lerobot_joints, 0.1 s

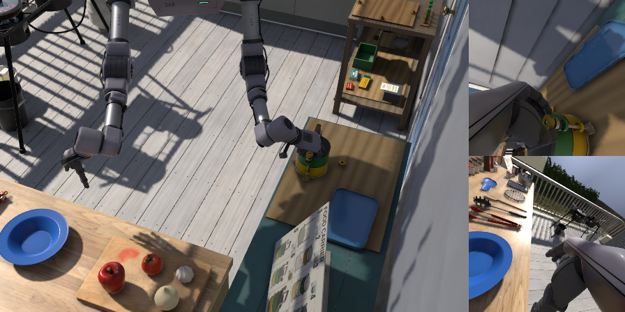R joints 53 6 34 -20 -109 142, 576 -420 261, 13 -3 -99, -84 -53 -9, 96, tips 15 -12 123, 26 105 124, 5 106 125, -16 106 122, -40 102 103. L joints 24 0 56 -45 -91 72, 481 395 150, -37 15 -92, -25 -97 -6, 26, tips 15 -27 125, 23 -70 125, 5 -67 126, -11 -40 66, -27 -38 59. Torso joints 708. Base. Camera 1771 -82 1500, -70 10 -71, 14 99 1
{"right_j1.pos": 52.6, "right_j2.pos": 6.0, "right_j3.pos": 33.6, "right_j4.pos": -19.9, "right_j5.pos": -108.6, "right_j6.pos": 141.7, "right_grip.pos": 100, "right_thumb_x.pos": 15.0, "right_thumb_y.pos": -12.1, "right_thumb_z.pos": 123.1, "right_index_x.pos": 25.9, "right_index_y.pos": 105.4, "right_index_z.pos": 124.4, "right_middle_x.pos": 5.0, "right_middle_y.pos": 106.3, "right_middle_z.pos": 125.3, "right_ring_x.pos": -16.1, "right_ring_y.pos": 106.2, "right_ring_z.pos": 121.7, "right_little_x.pos": -39.7, "right_little_y.pos": 102.0, "right_little_z.pos": 103.2, "left_j1.pos": 24.1, "left_j2.pos": 0.0, "left_j3.pos": 55.8, "left_j4.pos": -44.9, "left_j5.pos": -91.4, "left_j6.pos": 72.0, "left_grip.pos": 27, "left_thumb_x.pos": 14.7, "left_thumb_y.pos": -27.3, "left_thumb_z.pos": 124.6, "left_index_x.pos": 22.5, "left_index_y.pos": -69.7, "left_index_z.pos": 125.4, "left_middle_x.pos": 5.0, "left_middle_y.pos": -67.2, "left_middle_z.pos": 125.6, "left_ring_x.pos": -11.3, "left_ring_y.pos": -40.2, "left_ring_z.pos": 65.6, "left_little_x.pos": -27.0, "left_little_y.pos": -37.6, "left_little_z.pos": 59.3, "t1.pos": 708.2, "forward.pos": 0.0, "left.pos": 0.0, "turn_left.pos": 0.0}

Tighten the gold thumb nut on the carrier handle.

{"right_j1.pos": 52.4, "right_j2.pos": 6.1, "right_j3.pos": 33.9, "right_j4.pos": -19.9, "right_j5.pos": -108.9, "right_j6.pos": 141.6, "right_grip.pos": 100, "right_thumb_x.pos": 15.0, "right_thumb_y.pos": -12.0, "right_thumb_z.pos": 123.1, "right_index_x.pos": 25.9, "right_index_y.pos": 105.4, "right_index_z.pos": 124.4, "right_middle_x.pos": 5.0, "right_middle_y.pos": 106.3, "right_middle_z.pos": 125.3, "right_ring_x.pos": -16.1, "right_ring_y.pos": 106.2, "right_ring_z.pos": 121.8, "right_little_x.pos": -39.7, "right_little_y.pos": 102.0, "right_little_z.pos": 103.2, "left_j1.pos": 31.3, "left_j2.pos": 1.0, "left_j3.pos": 44.8, "left_j4.pos": -40.3, "left_j5.pos": -98.2, "left_j6.pos": 84.1, "left_grip.pos": 18, "left_thumb_x.pos": 15.7, "left_thumb_y.pos": -35.7, "left_thumb_z.pos": 122.1, "left_index_x.pos": 22.0, "left_index_y.pos": -64.1, "left_index_z.pos": 124.4, "left_middle_x.pos": 5.0, "left_middle_y.pos": -63.9, "left_middle_z.pos": 123.6, "left_ring_x.pos": -11.3, "left_ring_y.pos": -40.2, "left_ring_z.pos": 64.4, "left_little_x.pos": -27.1, "left_little_y.pos": -37.7, "left_little_z.pos": 58.7, "t1.pos": 708.1, "forward.pos": 0.0, "left.pos": 0.0, "turn_left.pos": 0.0}
